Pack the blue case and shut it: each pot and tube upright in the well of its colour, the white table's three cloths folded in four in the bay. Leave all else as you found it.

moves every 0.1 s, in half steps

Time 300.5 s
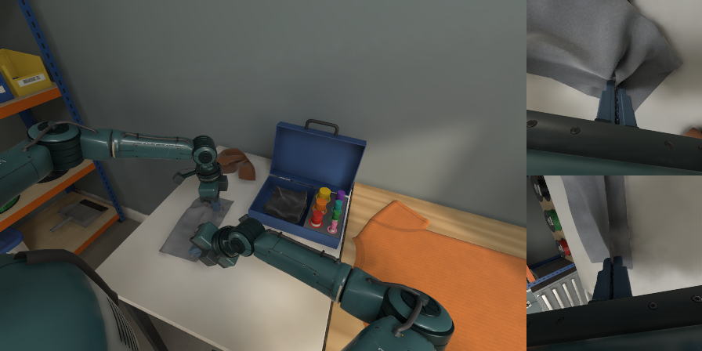C540 R466644346435570529568571481002e561594286 L474648386509600499502500600002e401575362

hold
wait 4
L501502502
L501504502
hold
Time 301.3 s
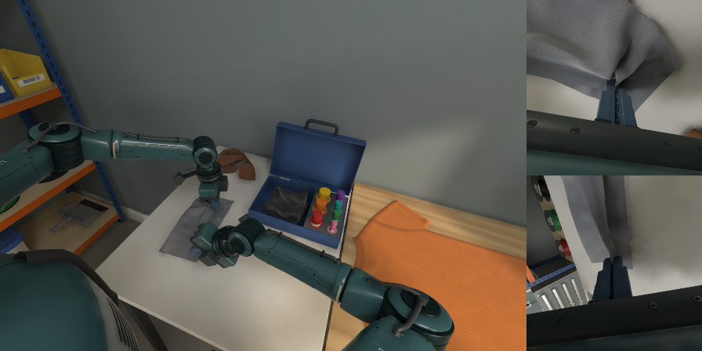C540 R466644346435570529568571481002e561594286 L475648386509600499503500600002e401575362

L500504500
hold
hold
L500502500500500500538
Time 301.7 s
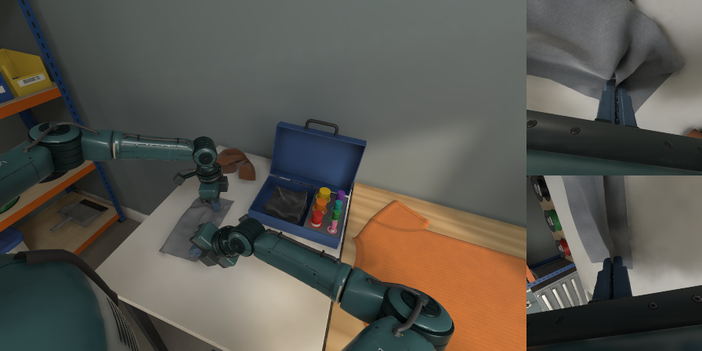C540 R466644346435570529568571481002e561594286 L475648386509600500503500600002e401576361

L502502506
L505502512
L506500513
L507500512
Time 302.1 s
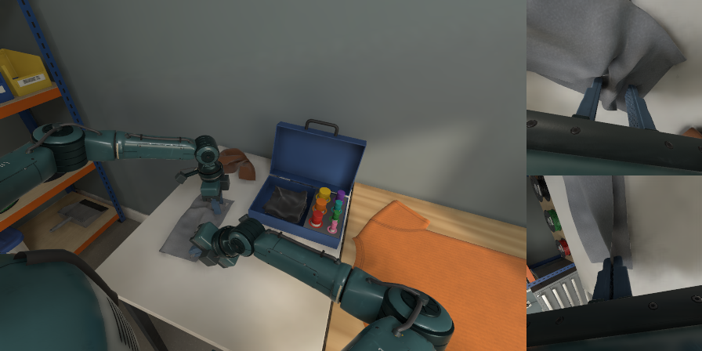C540 R466644346435570529568571481002e561594286 L476649389509600500503500600038e403576361

L507500512
L506500511
L502502509
hold
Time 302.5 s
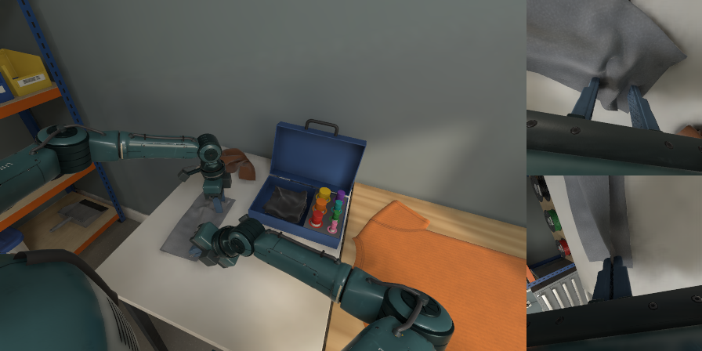C540 R466644346435570529568571481002e561594286 L477649391509600500503500600040e405577361

L500502500
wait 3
R500500500500500500514
R500500500500500500511
hold
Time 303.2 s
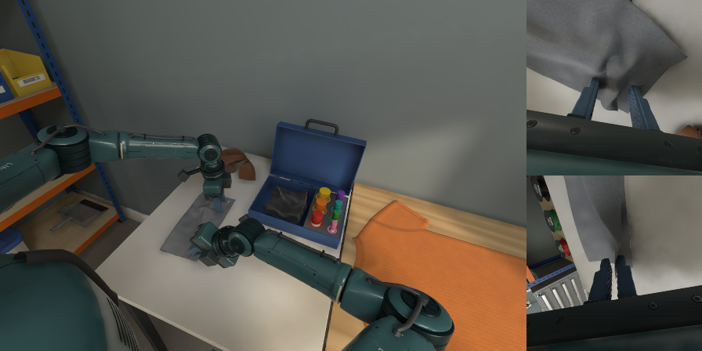C540 R466644346435570529568571481013e561594286 L477649391509600500503500600040e405577361

hold
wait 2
R503502500 L500498500
R504502499 L500494500
R510502497 L500486500
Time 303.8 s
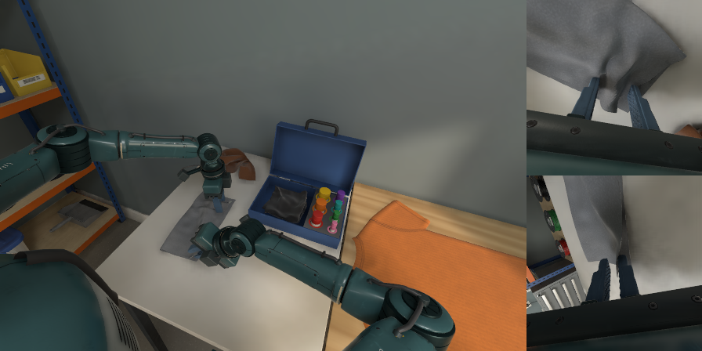C540 R466644346435570529568571481013e561594286 L477648391509600500503500600040e405576361

R515500496 L500478500498500501500
R519498495 L498472501
R522496495 L500470503
R520490496 L498468501501502502500
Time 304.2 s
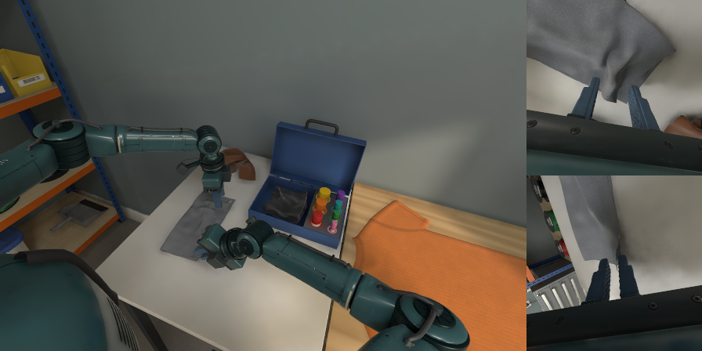C540 R471643345435570529568571481013e563593283 L476642391509600499503501600040e405574361

R516484497500498497500 L498468501
R514482501502496490500e504472507 L497468503500504500500
R511482504503492485500e500470516 L495470504500506500500
R507480505502492483500 L495470504500506500500
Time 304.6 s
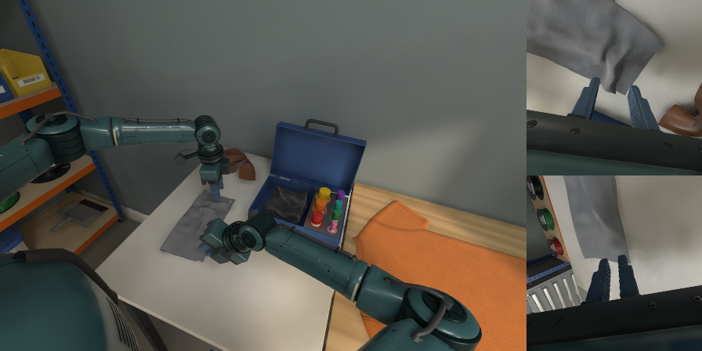C540 R473640345439574528573567484013e564588283 L476636391508600499506500600040e404570361

R507480505502492483500 L497470503500504500500
R507478505502492483500 L495468504500504500500
R505480503503492485500 L495470504500506500500
R504482505503494487500 L495472504
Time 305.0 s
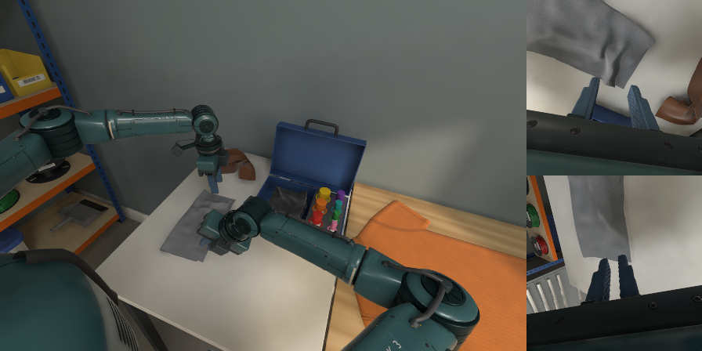C540 R475635346447581526582557490013e563583287 L475629392508600499510500600040e403568362

R504484505501494489500 L498476504500504500500e503482500
R503488503501496492500 L498484501
R501492502 L498490501
hold
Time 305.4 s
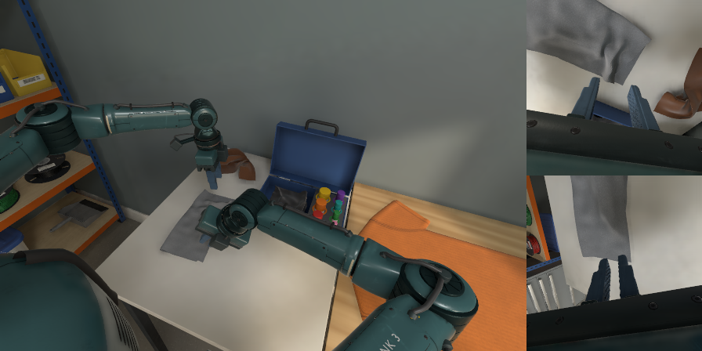C540 R475633347451583525585553492013e562581289 L474625393508600499511500599040e402565362

hold
hold
R500500500500498497540 L498500501500504500500
R500500500499496496540 L498498504501508502500
R498498504499492493540 L495496509501514504500
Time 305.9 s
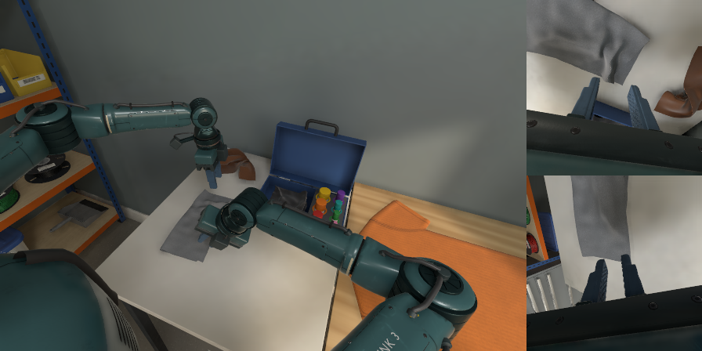C540 R475633347451584524586551493025e562580290 L474625393508600499514500599040e402565362

R498498504501488492539 L493496514502520506500
R497498505501484489500 L492494515504524505500
R495498504501482486500 L488492517505528506500
R497498505500484484500 L488492520506528508500
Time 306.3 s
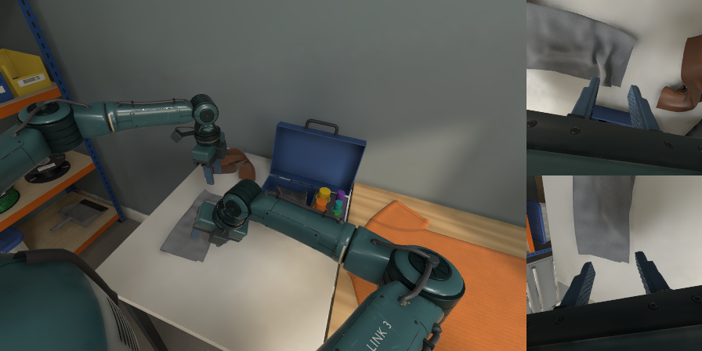C540 R474632348456588520590544503061e559578294 L472624396504600501531498595040e404564361

R497498505500484484500 L491494520506530508500
R497496505501482486500 L490494519505530506500
R497496505501482486500 L488492520505528506500
R497496505500484484500 L488492520505528506500
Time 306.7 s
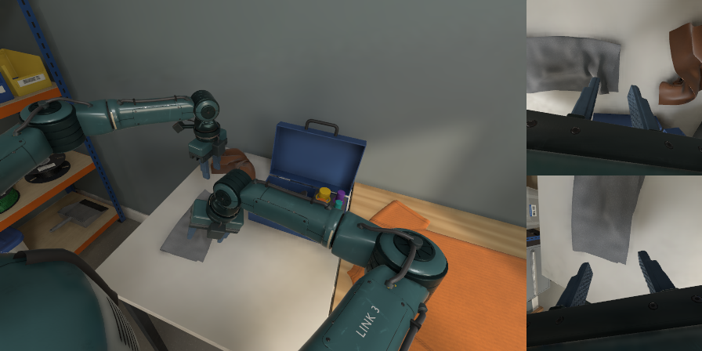C540 R474631349464592515593534515064e555575299 L470622401499600504551496586040e405563361

R495498507500484484500 L490492519506530508500
R495496507501482486500 L490494519506530508500
R497496505501482486500 L489492522504530507500
R497498505500484487500 L489492522504528507500e509488498
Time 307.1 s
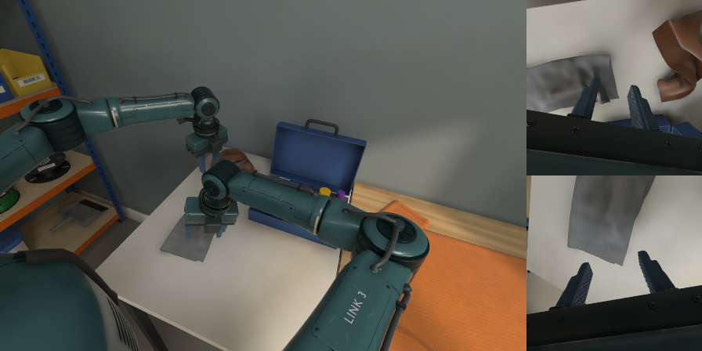C540 R473631350473596511593524527064e550572304 L467621405495600509569497572040e407563361

R498498507501484486500 L490494519505528506500
R498498507500482484500 L490496519505528506500
R498498507500482484500 L490496519506530508500
R496498508501484486500 L491496520506530508500
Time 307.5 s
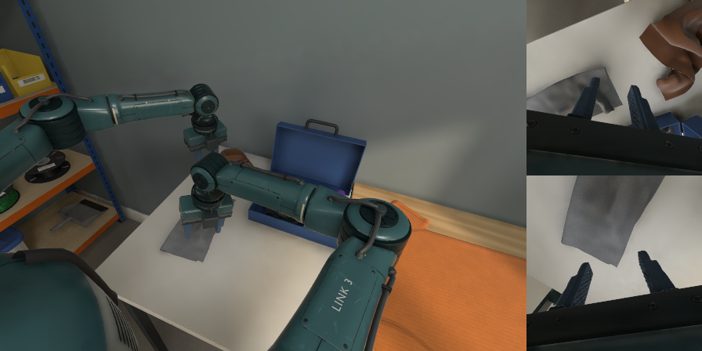C540 R472630351481598508591515538064e545570308 L465620409493599513581498558040e407561361

R498498510501484486500 L493496519505530506500
R498498510501482486500e473482517 L493496519507528505500
R499500508501482486500 L491496518507528502500
R498498510500482487500 L491498518507528502500
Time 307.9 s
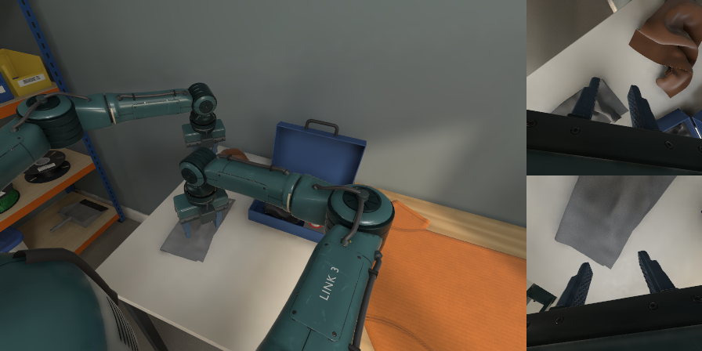C540 R472630354491599508586504551064e540566311 L464619413493598520593499536040e405561361

R496500511499482490500 L494498518508530501500
R495500512499480493500 L496500517509530498500
R493500514499478496500 L496500517509530498500
R492500515497478497500 L496500517507530499500
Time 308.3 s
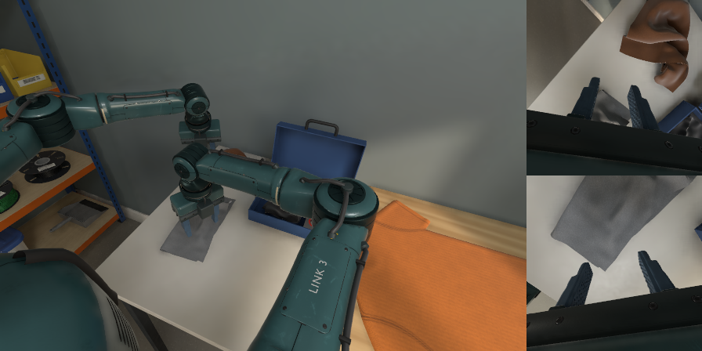C540 R471630356496600506577499563064e536566313 L462619417499596527599497514040e400561361

R492504515497478497500 L496500517507528499500
R494504518497478497500 L496502517509528498500e477494501
R494504518497478497500 L496502517509530498500e477494501
R494504518499478498500 L494500515507530499500e477502501
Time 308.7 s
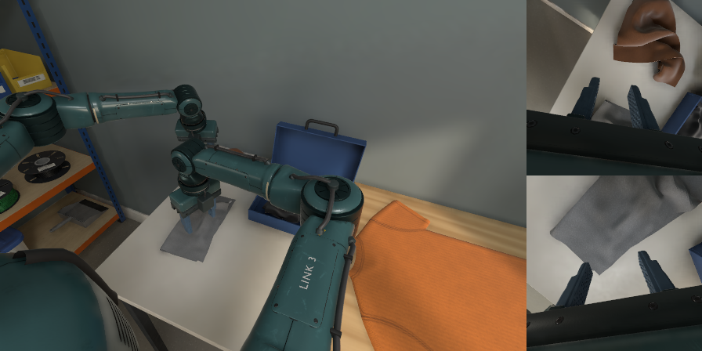C540 R469631360498600503566499575064e531567315 L461619421506594532600496492040e396560362

R493506516499478498500 L496502514507528499500
R494506518497478497500 L497504515509528498500
R494504518497478497500 L497502515509530498500
R494506515497478497500 L494502515507530499500
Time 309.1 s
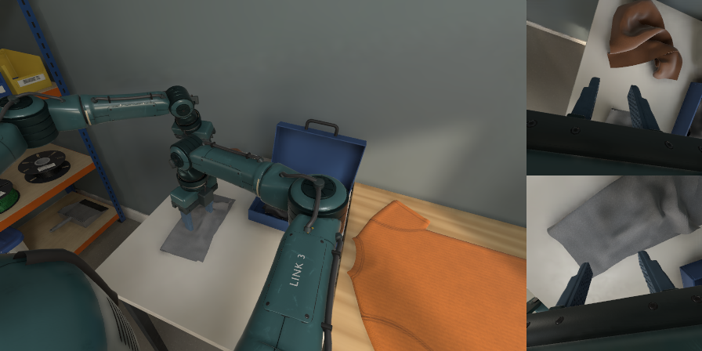C540 R468632363499600501554500584064e527568317 L461619423513593535596496473040e391562362

R494506515499478498500 L496502514507530499500
R494510521499480498500 L496504514509528498500
R492514528499482498500 L496504514509528498500
R490522532499482498500 L496502511507526499500
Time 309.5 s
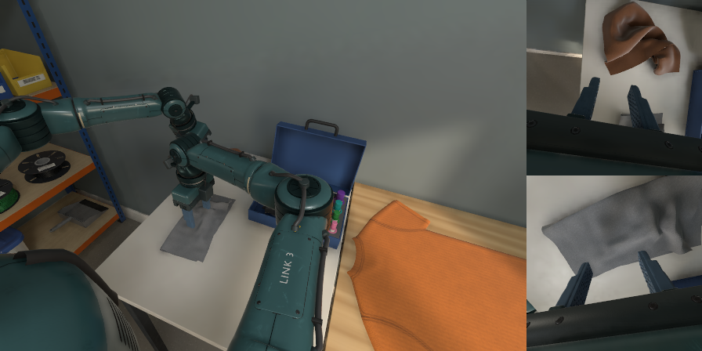C540 R467634368500600500539500592064e522570319 L460620427524590537586498450040e387565362

R490526532500484500500 L496502511506522501500
R492520525500490500500 L498502507504516499500
R496512517500494500500 L498500504503510500500
R498506510
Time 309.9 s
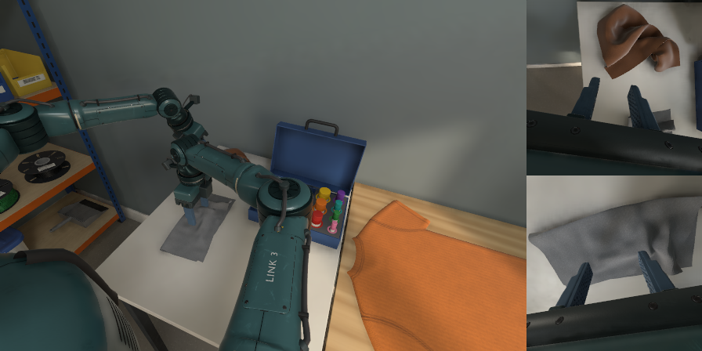C540 R465638373500600499531501595064e516573320 L459620428528589537580500440040e385566362

R500502503 L501500502
hold
L500500500
hold
R500504500
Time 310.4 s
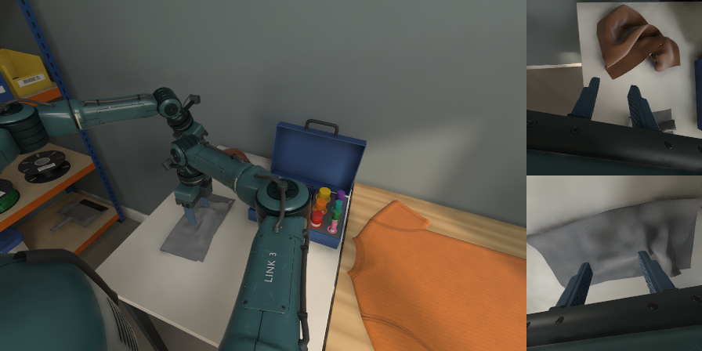C540 R465639374500600499530501595064e515573320 L459620429528589537579500439040e385566362

R501508502e502498499
R501516502503500500500 Le500496500
R500520503
R500526503
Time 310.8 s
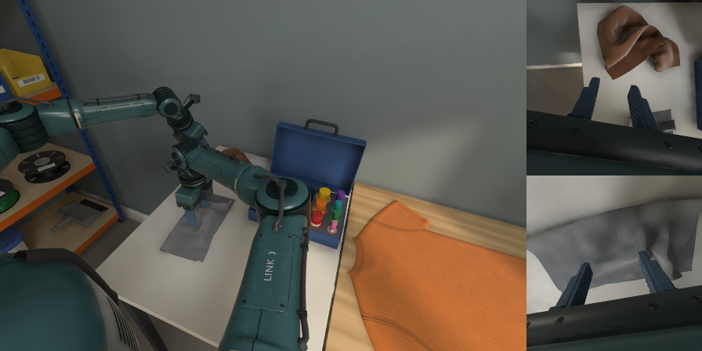C540 R465641374500600500530499595064e515573320 L459620429528589537579500439040e385565362

R501528502
R503518503
R501510502
hold
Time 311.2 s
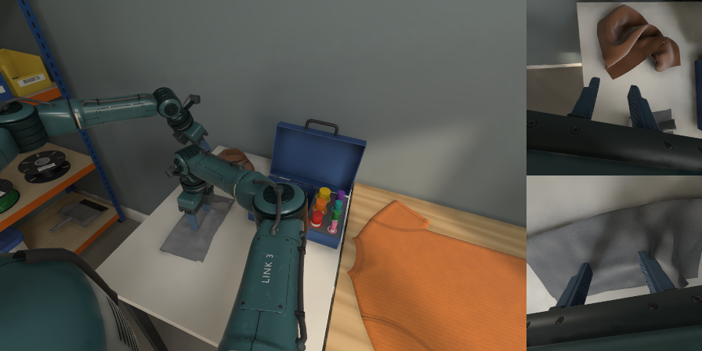C540 R466645375500600500530500595064e514576320 L459620429528589537579500439040e385565362

R500502500
hold
hold
R500502500
R500506500
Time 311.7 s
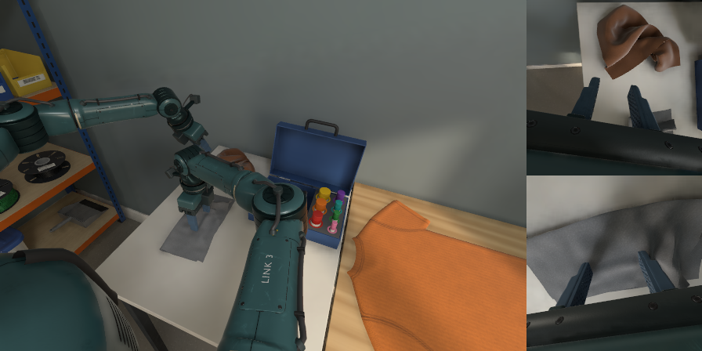C540 R465646375500600501530499595064e514576320 L459620429528589537579500439040e385565362

R500510500
R500512500
R500512500
R500510500
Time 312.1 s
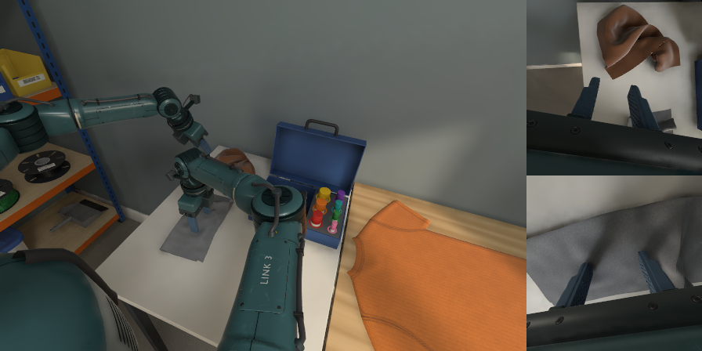C540 R466648375500600500530499595064e514577320 L459620429528589537579500439040e385565362

R500510500
hold
hold
R500510500501500502490
R500510500501500502490
